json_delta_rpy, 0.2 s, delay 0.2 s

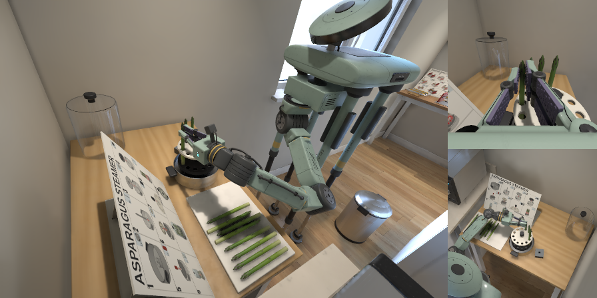R 727 -1 1052, 28 -96 -7, -96 -28 2, 10. Base. Camera 925 543 1423, -45 -67 -59, -87 47 12

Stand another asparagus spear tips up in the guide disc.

{"arm": {"grip": 0.21}}
